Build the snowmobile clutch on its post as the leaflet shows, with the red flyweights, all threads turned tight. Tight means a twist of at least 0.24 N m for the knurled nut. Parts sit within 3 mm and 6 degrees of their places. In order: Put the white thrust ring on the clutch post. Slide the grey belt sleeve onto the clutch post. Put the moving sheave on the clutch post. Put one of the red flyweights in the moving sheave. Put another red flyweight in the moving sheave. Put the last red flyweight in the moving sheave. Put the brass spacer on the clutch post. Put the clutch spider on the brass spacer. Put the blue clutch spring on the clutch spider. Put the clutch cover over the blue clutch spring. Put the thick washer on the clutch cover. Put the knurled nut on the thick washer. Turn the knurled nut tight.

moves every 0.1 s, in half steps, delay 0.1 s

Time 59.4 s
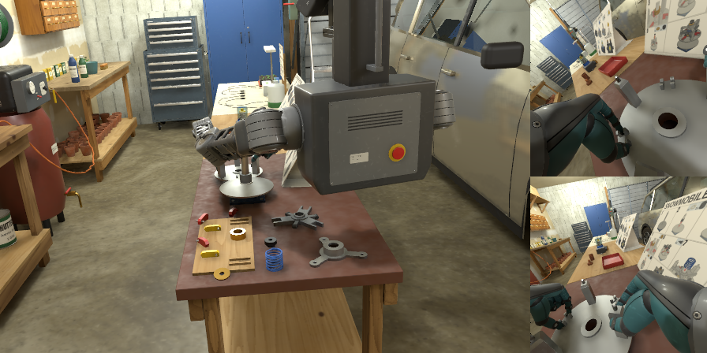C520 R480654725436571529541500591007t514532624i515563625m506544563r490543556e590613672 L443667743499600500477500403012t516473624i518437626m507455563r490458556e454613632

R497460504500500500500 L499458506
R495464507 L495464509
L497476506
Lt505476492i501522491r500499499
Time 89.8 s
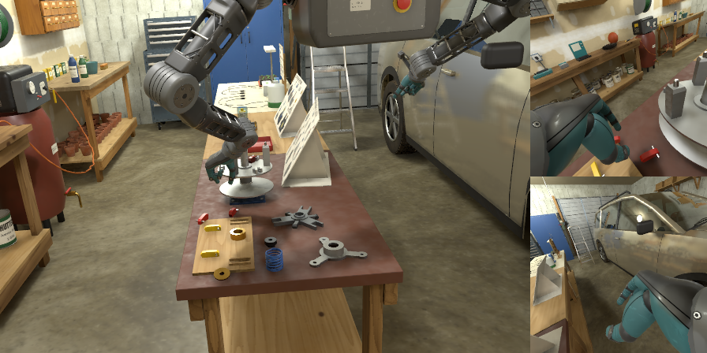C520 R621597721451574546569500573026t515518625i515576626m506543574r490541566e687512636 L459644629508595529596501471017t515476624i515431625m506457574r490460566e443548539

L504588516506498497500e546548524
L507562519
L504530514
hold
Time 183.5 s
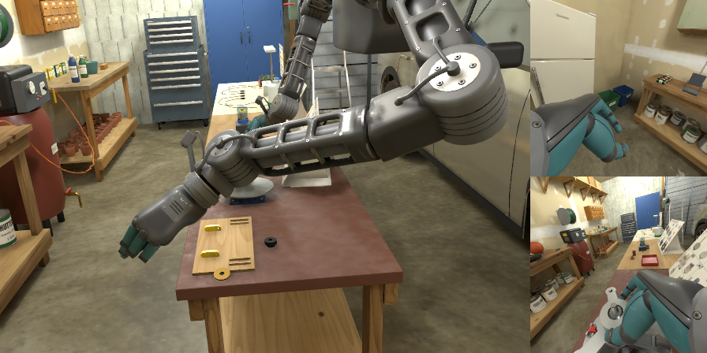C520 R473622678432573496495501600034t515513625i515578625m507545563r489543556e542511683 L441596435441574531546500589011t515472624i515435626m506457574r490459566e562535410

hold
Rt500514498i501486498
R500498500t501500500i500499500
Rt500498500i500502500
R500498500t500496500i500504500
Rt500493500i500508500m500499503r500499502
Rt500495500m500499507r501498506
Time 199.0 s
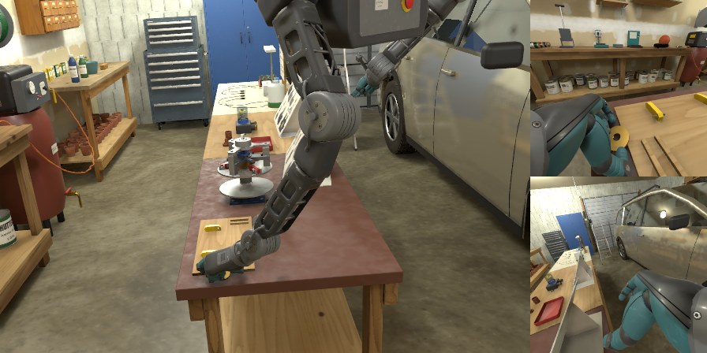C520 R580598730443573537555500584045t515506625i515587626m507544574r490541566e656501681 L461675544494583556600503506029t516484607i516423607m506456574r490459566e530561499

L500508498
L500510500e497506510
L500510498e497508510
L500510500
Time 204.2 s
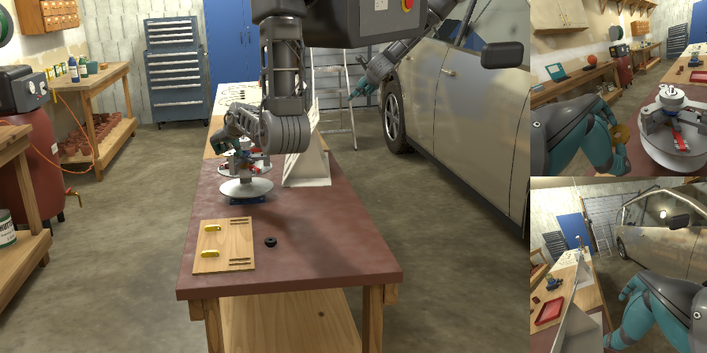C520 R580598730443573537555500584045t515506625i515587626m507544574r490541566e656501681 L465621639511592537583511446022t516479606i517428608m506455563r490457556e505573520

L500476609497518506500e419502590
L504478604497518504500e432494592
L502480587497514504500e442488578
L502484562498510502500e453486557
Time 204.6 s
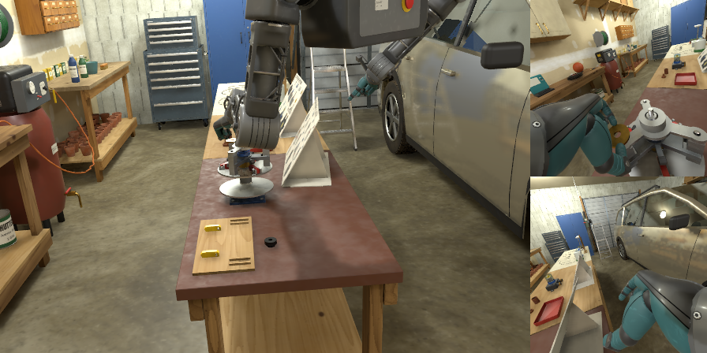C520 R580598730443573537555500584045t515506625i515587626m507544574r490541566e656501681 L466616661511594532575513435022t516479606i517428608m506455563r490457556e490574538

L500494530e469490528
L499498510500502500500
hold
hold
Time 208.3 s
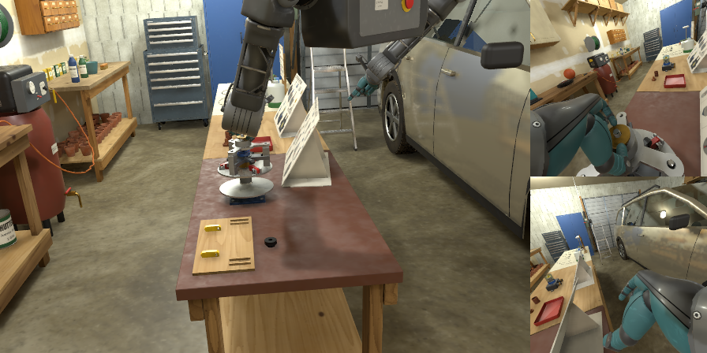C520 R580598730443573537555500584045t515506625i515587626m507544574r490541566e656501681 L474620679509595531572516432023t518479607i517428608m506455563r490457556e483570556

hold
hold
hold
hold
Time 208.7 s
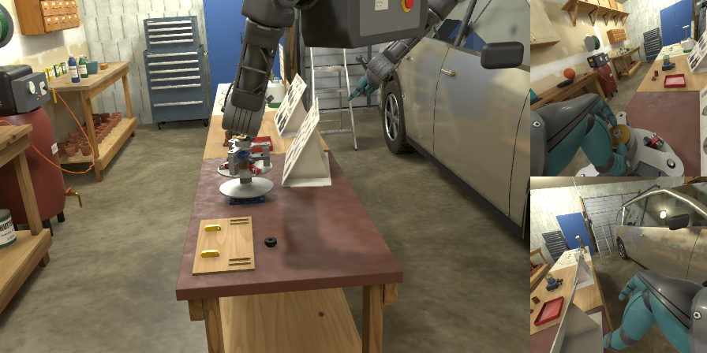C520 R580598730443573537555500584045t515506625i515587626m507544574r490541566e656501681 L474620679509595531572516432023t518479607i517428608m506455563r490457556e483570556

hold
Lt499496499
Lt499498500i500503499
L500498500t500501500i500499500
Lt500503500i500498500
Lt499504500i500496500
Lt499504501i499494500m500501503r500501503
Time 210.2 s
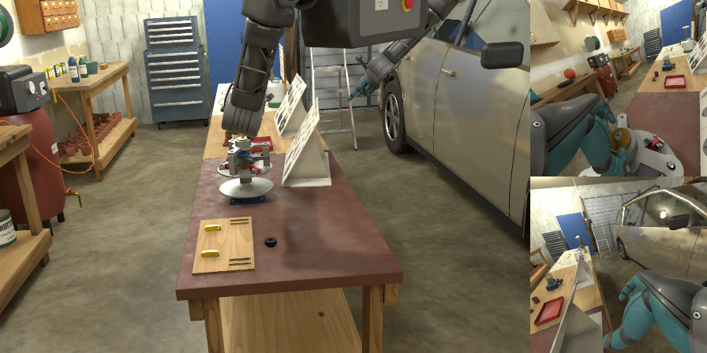C520 R580598730443573537555500584045t515506625i515587626m507544574r490541566e656501681 L474617679509595531572516432031t516485607i516421608m506456574r490460566e483570556

L500456500
L500460502
L500466502
L500480500
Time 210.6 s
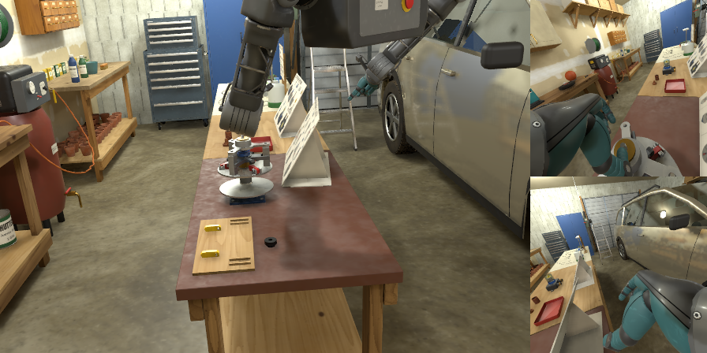C520 R580598730443573537555500584045t515506625i515587626m507544574r490541566e656501681 L474609679508595531572516432031t516485607i516421608m506457574r490460566e481570555

L500492500
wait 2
Lt500500501i500499502m500500501
Lt501504508i500494510m499499512
Lt502513515i502484516m498486535
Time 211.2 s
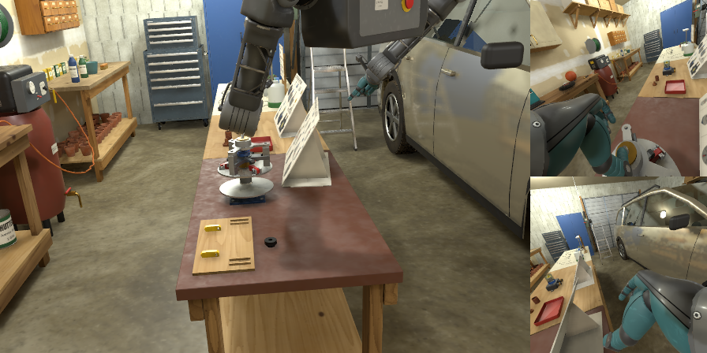C520 R580598730443573537555500584045t515506625i515587626m507544574r490541566e656501681 L474607679509595531572516432031t516485607i516421609m506457574r490460566e481570555

Lt498522514i504478512m499463546
Lt499521507i507483505m501443535
Li506492500m502455514
Lt499506499i504498500m501474501
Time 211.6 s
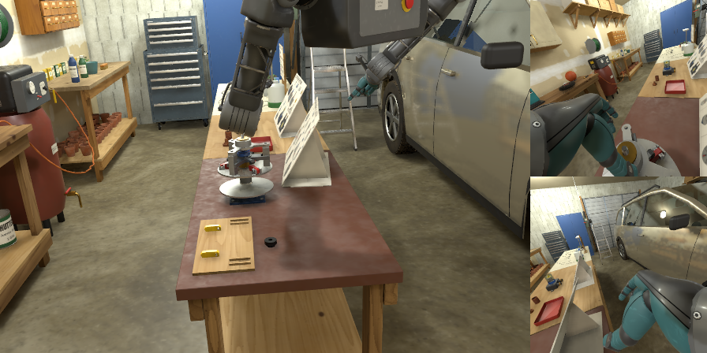C520 R580598730443573537555500584045t515506625i515587626m507544574r490541566e656501681 L474607679509595531572516432083t516506624i520397625m505420624r490460566e481570555

Li501499500
hold
hold
L505494479498496500500t500484501i500512501m500512500e496502486
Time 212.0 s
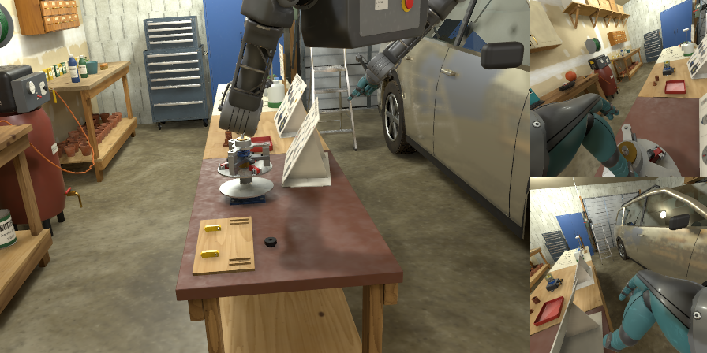C520 R580598730443573537555500584045t515506625i515587626m507544574r490541566e656501681 L474607679509595531572516432096t515512623i524394624m506394625r490460566e481570555

L510490456496490501500e492502469
L518508427492484501500t500487500i500512500m500512500e503508447
L522530408490480499500t500488500i500511500m500512500
L526542396490478499500t500492500i500512500m500512500
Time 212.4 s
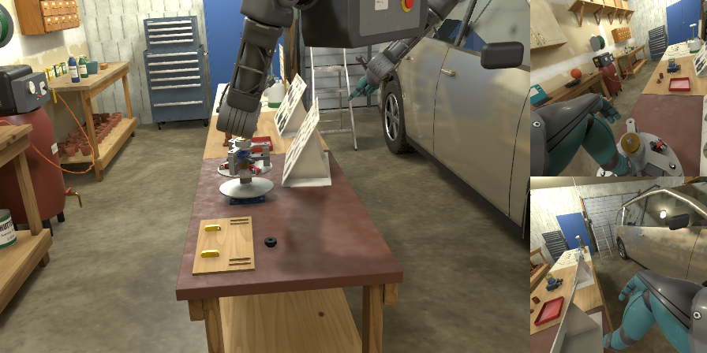C520 R580598730443573537555500584045t515506625i515587626m507544574r490541566e656501681 L475607671506595529576515436075t515496624i523407625m506407625r490460566e481571550

L526542394490476501500t500493500i500510500m500510500
L526542396490476501500t500496500i500504500e532508425
L527542398490476499500m500501500
L524540396490478499500t500493500i500503500m500503500r500500498
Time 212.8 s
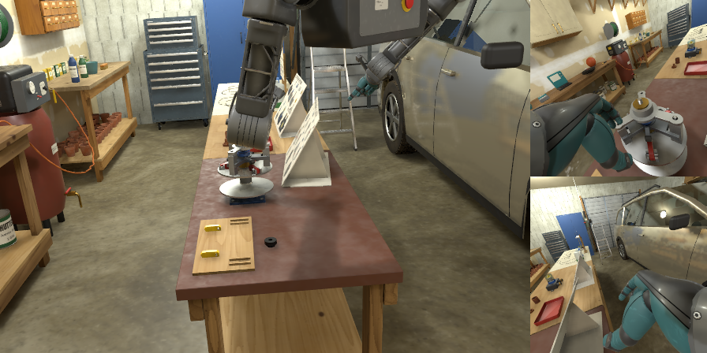C520 R580598730443573537554500584045t515506625i515587626m507544574r490541566e656501681 L480614652503597524584511447054t515488624i523420625m506419625r490460566e488573534

L524540396490478501500t500499500i500501500m500501500r500499500
L524542396490476501500t500501500r500500501e529490433
L524544396490476499500r500500501
L523546398490476499500
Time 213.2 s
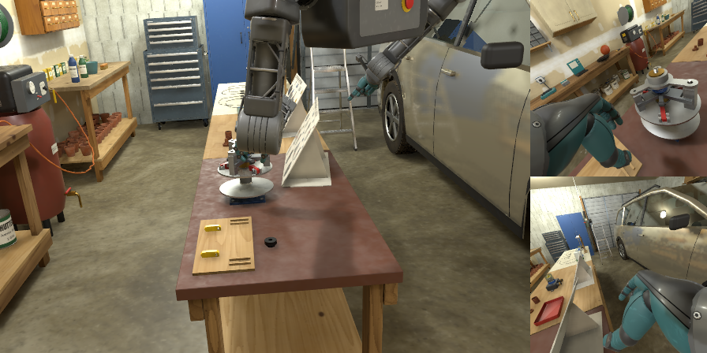C520 R580598730443573537554500584045t515506625i515587626m507544574r490541566e656501681 L485624628499599517593508463048t515484624i523421626m506421625r490459566e494572519

L523550400490476499500
L521558404490476499500
L518566409490476499500e521486463
L517574413492476497500
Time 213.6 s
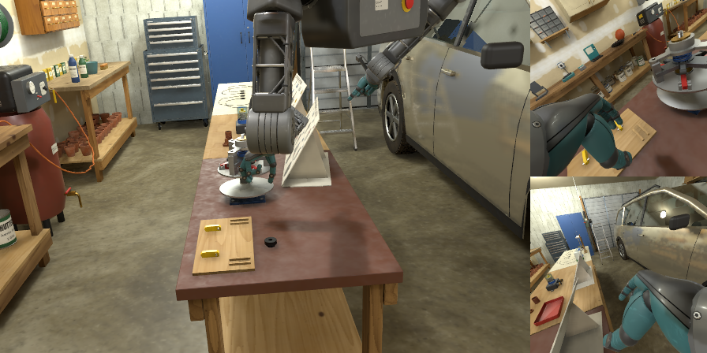C520 R580598730443573537554500584045t515506625i515587626m507544574r490541566e656501681 L489634607497599510598505479050t515486624i523421626m506421625r490460566e501569507

L515578417492476497500
L515580419491476495500
L514576423491478495500
L510562436492482497500
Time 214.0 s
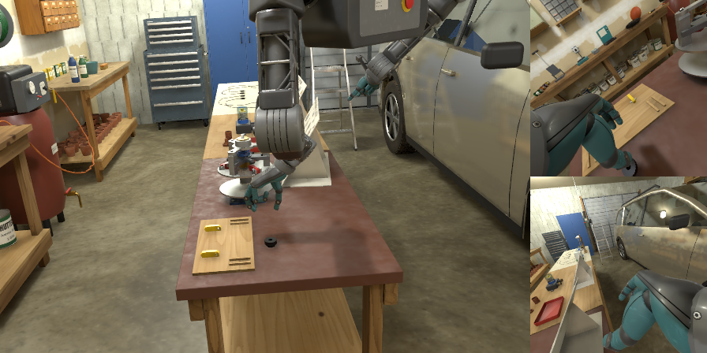C520 R580598730443573537555500584045t515506625i515587626m507544574r490541566e656501681 L493650589498600504600502496050t515486624i523421626m506421625r490460566e505567502

L508546455494488499500
L505524477
L501508492500496500500
L498500500500498500500
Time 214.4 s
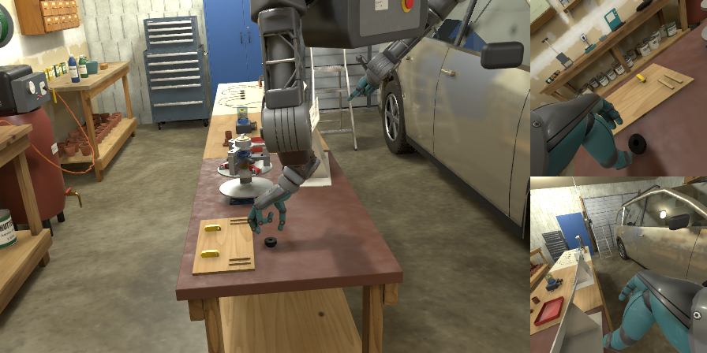C520 R580598730443573537555500584045t515506625i515587626m507544574r490541566e656501681 L494660579500600500600500505050t515486624i523421626m506421625r490460566e508566502

hold
hold
hold
hold
L503518508e496506515
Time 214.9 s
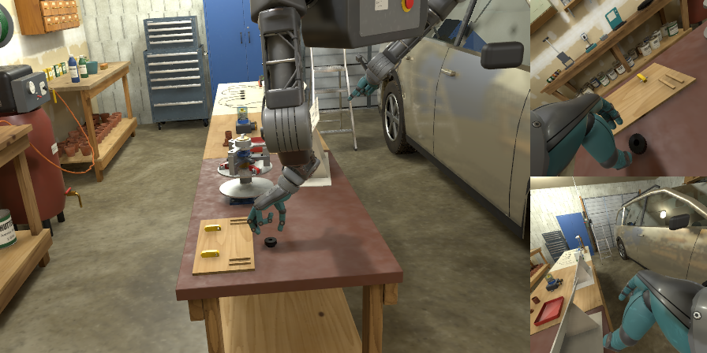C520 R580598730443573537555500584045t515506625i515587626m507544574r490541566e656501681 L494660579500600500600500506050t515486624i523421626m506421625r490460566e509567502

L504536516
L502544518
L502542514
L501534508
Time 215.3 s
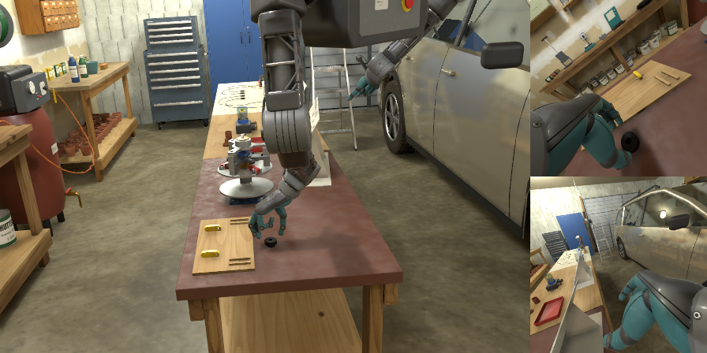C520 R580598730443573537555500584045t515506625i515587626m507544574r490541566e656501681 L495666582499600500600501506050t515486624i523421626m506421625r490460566e509569507

L501522506
L500510500
L500504498
hold
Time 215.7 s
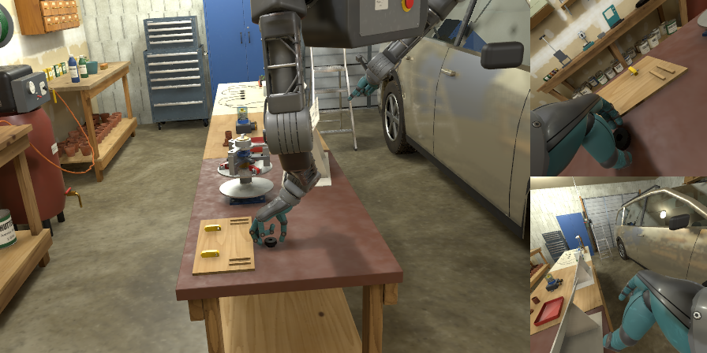C520 R580598730443573537555500584045t515506625i515587626m507544574r490541566e656501681 L495671583500600500600501506050t515486624i523421626m506421625r490460566e510570510

hold
L500498502502500498500t500495500i500505500m500505500
hold
Lt500495500i500505500m500505500
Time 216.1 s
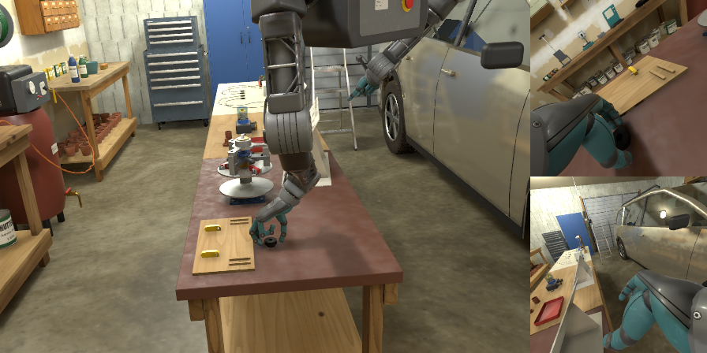C520 R580598730443573537555500584045t515506625i515587626m507544574r490541566e656501681 L495671583500600500600500506048t515485624i523422626m506422625r490460566e509570510

Lt500496500i500505500m501505500
Lt500496500i500505500m501505500
Lt500496500i500506500m500505500
Lt500496500i500506500m500505500
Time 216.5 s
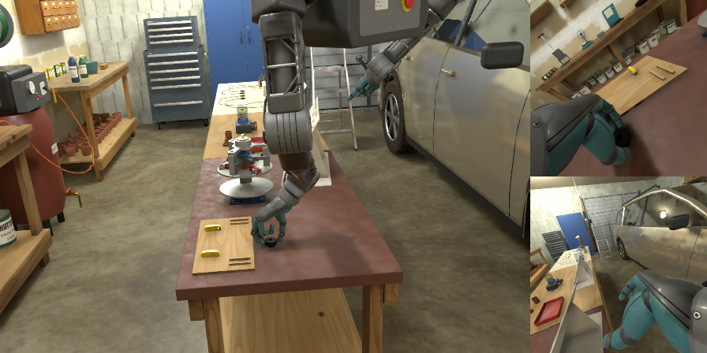C520 R580598730443573537555500584045t515506625i515587626m507544574r490541566e656501681 L495671583501600500600499506036t515479624i523428626m506429625r490460566e509570510

Lt500501500i500506500m500500499
Lt500496499i500502499m500502499
Lt501488497i499504498m500505498r500500498
Lt501483496i499505498m499507498r500500497
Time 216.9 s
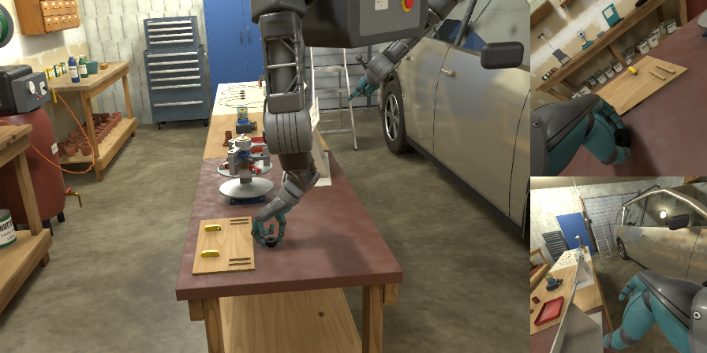C520 R580598730443573537555500584045t515506625i515587626m507544574r490541566e656501681 L495671583500600500600500506032t515479625i524433626m507431625r490460566e509570510

Lt501488498i499505499m499505499r500500497
Lt501488498m500506498r500500497
Li499506499r500500497
L498490502t501487497m500507498r500500497
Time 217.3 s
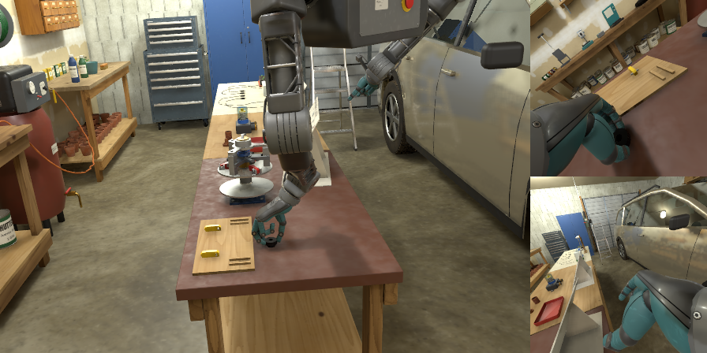C520 R580598730443573537555500584045t515506625i515587626m507544574r490541566e656501681 L495671583500600500600499506029t515476624i523433625m506432625r490460562e509570510

L499472504r500500497
L495452521500502500500i500507498r500499497
L488438546500506500500t501486497
L479428571500508500500t501485496m500508497r500499498e484508518
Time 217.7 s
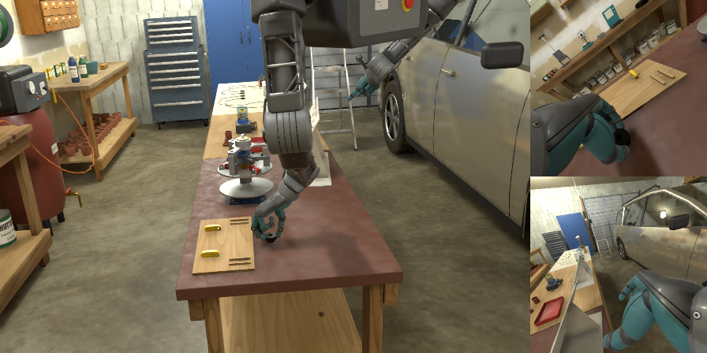C520 R580598730443573537554500584045t515506625i515587626m507544574r490541566e656501681 L495666584501600500600499506029t515476624i524433626m506432625r490459558e509569508

L477424582500508500500t501483496i499508498m500509497r500499498e484512528
L479422582500506500500e487514536
L481420583500506500500r500499499
L479420584500508500500
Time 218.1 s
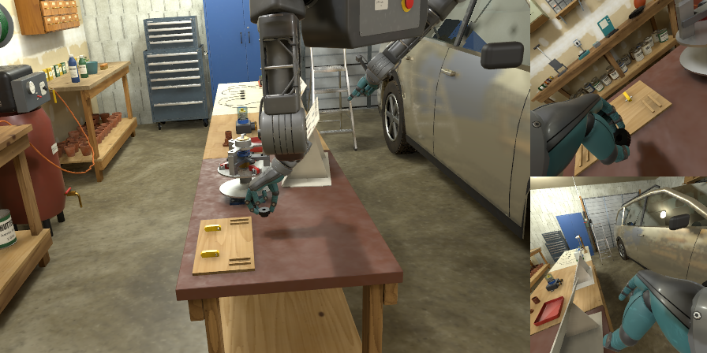C520 R580598730443573537555500584045t515506625i515587626m507544574r490541566e656501681 L490651599501600500600499500029t515476624i524433625m507432625r490458556e507571513

L477422584500508500500
L479424582500508500500
L477424586500508500500
L478430590500508500500e482510575
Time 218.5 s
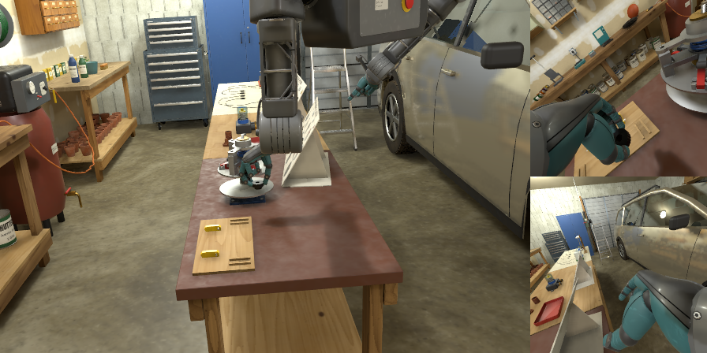C520 R580598730443573537555500584045t515506625i515587626m507544574r490541566e656501681 L486634616501600500600499495029t515476624i524434625m507432625r490457555e505574524

L474436594500508500500e479506584
L473444597500508500500e480502589
L473452600500508498500e484496595
L474458604500508500500e483490599
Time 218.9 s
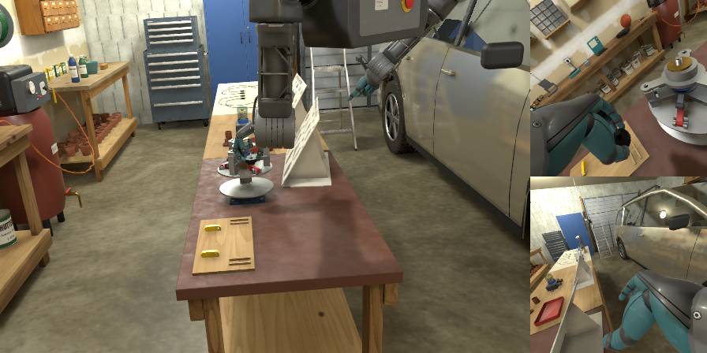C520 R580598730443573537555500584045t515506625i515587626m507544574r490541566e656501681 L481621635501600500599499489029t515476624i524434625m507432625r490457555e502576540

L474462606500508500500e479482600
L474462604500508500500e455472599
L472462605502508500500e432460598
L472464593502506500500t503483496e431456588
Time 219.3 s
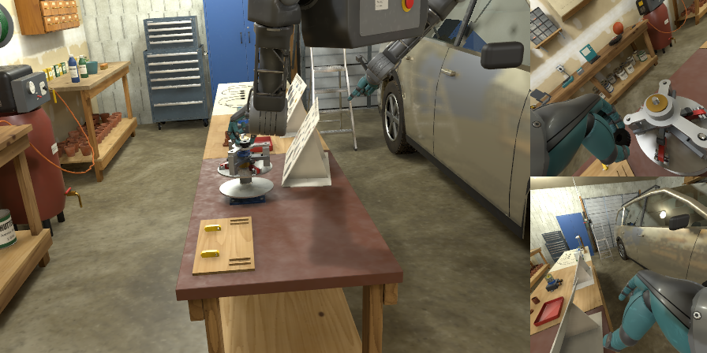C520 R580598730443573538555500584045t515506625i515587626m507544574r490541566e656501681 L476613657501600499599499483029t515476624i524434625m507432625r490457555e496572561

L479472571500504498500e449458567
L490482544500504498500e467472543
Le484486518
hold
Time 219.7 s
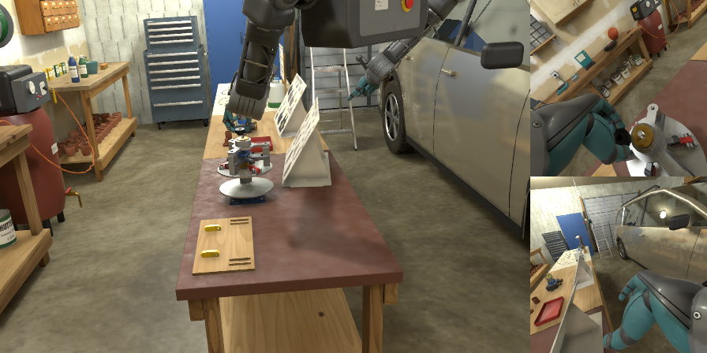C520 R580598730443573537555500584045t515506625i515587626m507544574r490541566e656501681 L472607672501600499598499480029t516476624i524433625m507432625r490457555e485564576

hold
L500500500
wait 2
Lt500483496i498508498
hold
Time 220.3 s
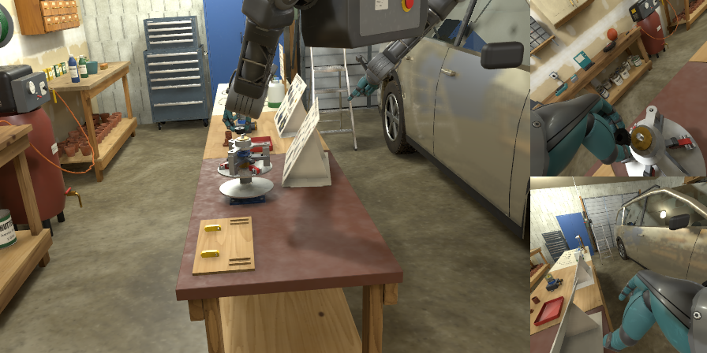C520 R580598730443573537555500584045t515506625i515587626m507544574r490541566e656501681 L472607672501600499598499479029t516476624i524433625m507432625r490457555e485564576

hold
L504502516e494490515
L506504529502500502500e490480530
L507504535e490478534
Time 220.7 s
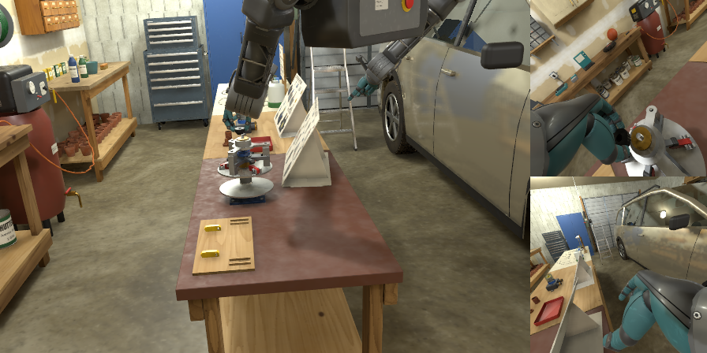C520 R580598730443573537555500584045t515506625i515587626m507544574r490541566e656501681 L472608673501600499598498479029t515476624i523433625m507432625r490457555e484563577

L506506527e494480527
L504510516e494486519
L501510508e491492509
L498508502e488494504
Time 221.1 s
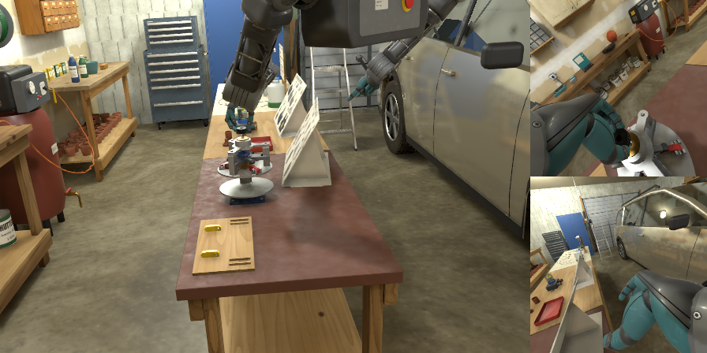C520 R580598730443573537555500584045t515506625i515587626m507544574r490541566e656500681 L473609679500600500598500479029t515476624i523433625m507432625r490457555e483559583

L498504500500502502500e486494502
L500504500500512500500e475494493
L500506500500526500500
L498504498500534500500
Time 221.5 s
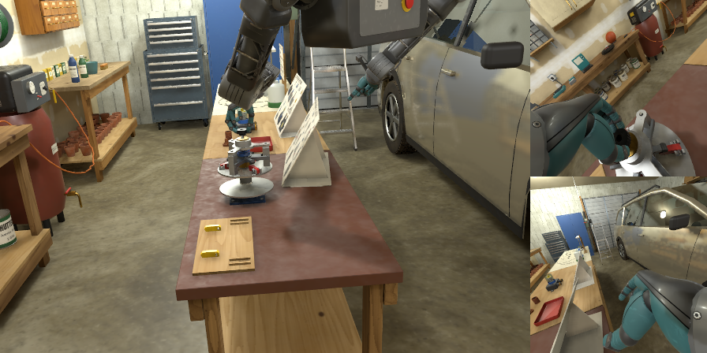C520 R580598730443573537555500584045t515506625i515587626m507544574r490541566e656501681 L474611679500600500597500476029t515476624i523434625m507432625r490457555e480558583

L500502500502538500500
L498504500502540500500
L498504500500540500500
L498502500500538500500e467494476
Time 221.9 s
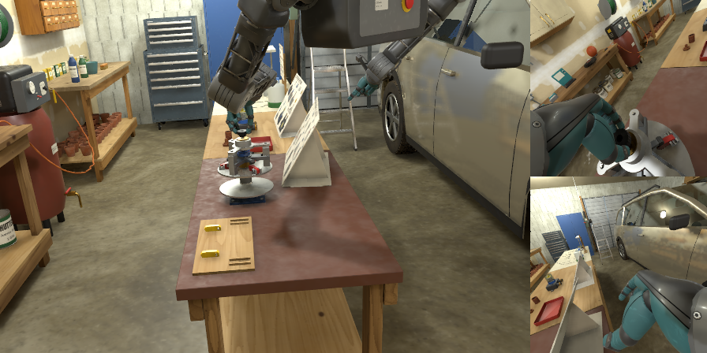C520 R580598730443573537554500584045t515506625i515587626m507544574r490541566e656501681 L474612679500600500589500455029t516477624i523434625m507433625r490457555e474559577

L496502501500538500500
L496504501500540500500
L496502501500540500500
L496502501500540500500
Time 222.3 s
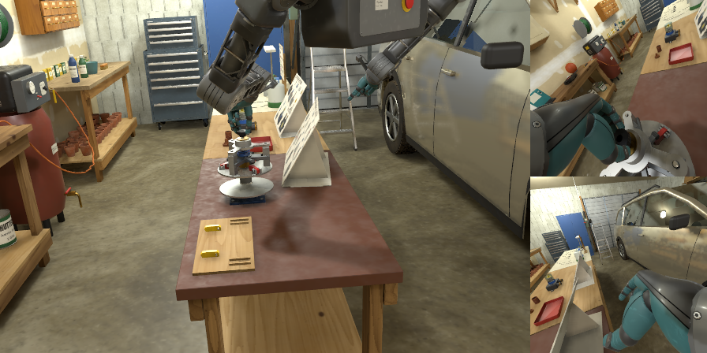C520 R580598730443573537555500584045t515506625i515587626m507544574r490541566e656501681 L474612679500600500571500430029t516477625i523434625m506433625r490457555e467557573

L496502501500538500500i499506498m500507497
L496502501500538500500
L496502501502540500500
L494502501502540500500
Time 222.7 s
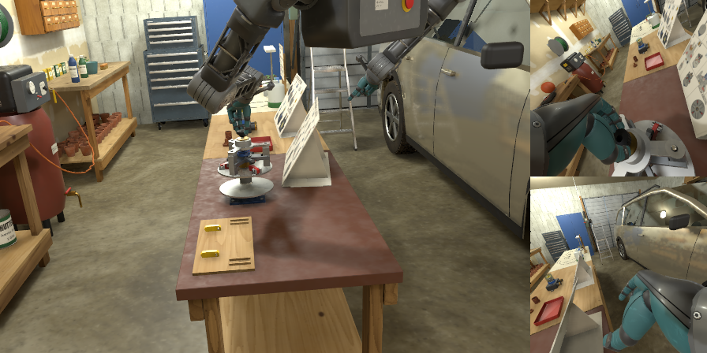C520 R580598730443573537554500584045t515506625i515587626m507544574r490541566e656501681 L474612679500600500549500413029t517477625i523434625m507434624r490457555e462556569

L494502501500536500500t498482496m499506498
L494502503500522500500
hold
hold
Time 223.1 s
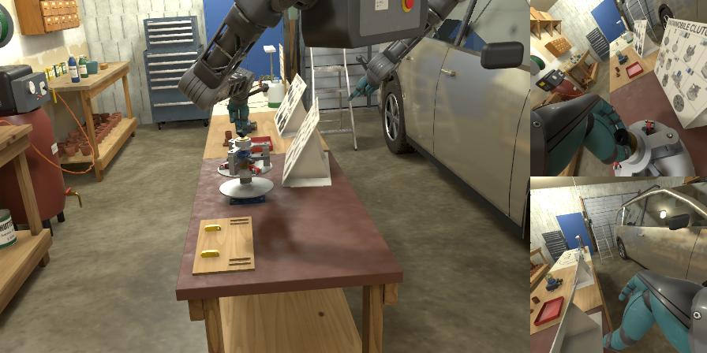C520 R580598730443573537555500584045t515506625i515587626m507544574r490541566e656501681 L474612679500600500527500404029t517477625i523434625m506434624r490457555e458553567

L494500501t498486497i500504499m500504499
Lt499495499i500501500m500502500
L494500501500500500500t500501500i500499500m500499500
Lt500503500i500497500m500497500
Lt500505500i500495500m500495500
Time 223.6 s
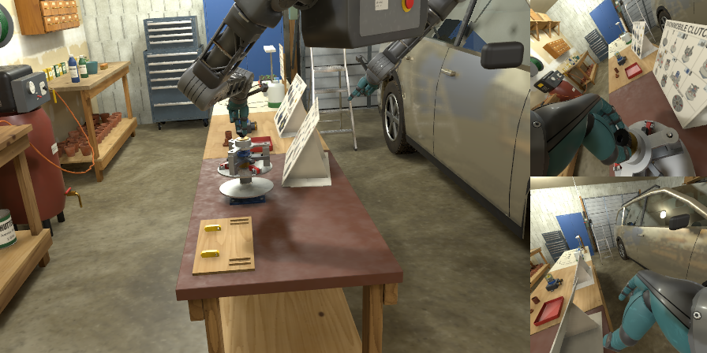C520 R580598730443573537555500584045t515506625i515587626m507544574r490541566e656501681 L474612679500600500526500403032t517479625i523433625m506433625r490457555e457553567

Lt498503500i500494500m500494500r500502505
Li500495500m500495500r500501505
Lt498499499r500501505
Lr500501506
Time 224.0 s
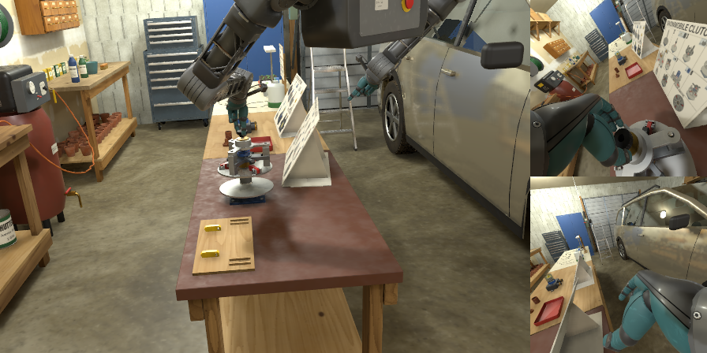C520 R580598730443573537555500584045t515506625i515587626m507544574r490541566e656501681 L473612679500600500526500404042t516483625i523426625m506426625r490459560e457553567

Lt500499500
hold
Lr500500501
L497500496r500500501
L483504476
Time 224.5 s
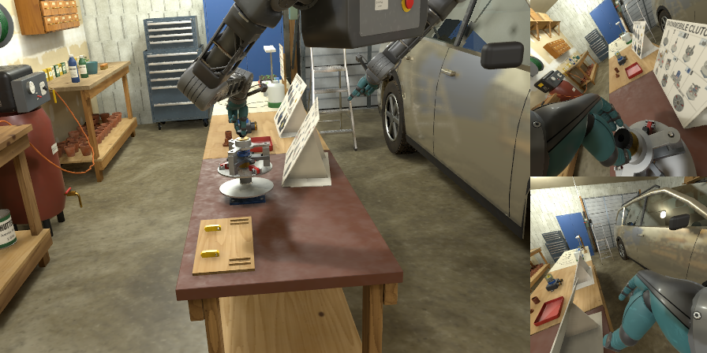C520 R580598730443573537555500584045t515506625i515587626m507544574r490541566e656501681 L473612679500600500526500404041t515482624i523426625m506425625r490460565e457553567

L470508460500500502500
L486508472
L518504502
L541500517
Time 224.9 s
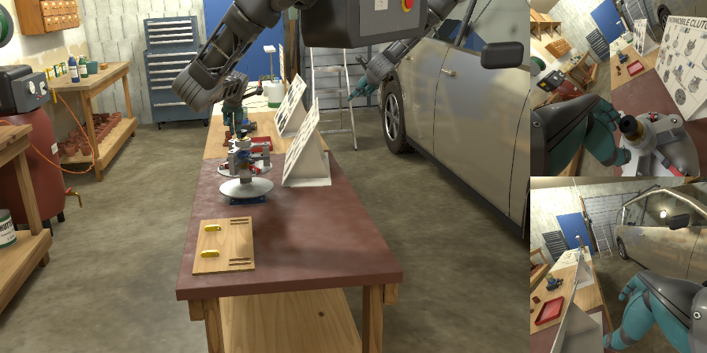C520 R580598730443573537554500584045t515506625i515587626m507544574r490541566e656501681 L469613674499600500527501404043t515482624i523423625m506425625r490460566e455553562

L548502514i501504500
L549502506i501505500
L541502507i501505500m501502500
L517504536i500502500m501505500
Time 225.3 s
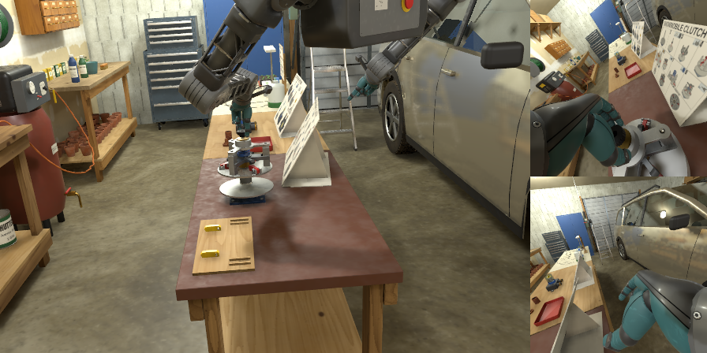C520 R580598730443573537555500584045t515506625i515587626m507544574r490541566e656501681 L478613677499600501527501404044t515482625i524426625m505420626r490460566e458555565

L484504563i500499500m501507500
L468496547m500502500
L470496504
L467500482t497495500m500499500
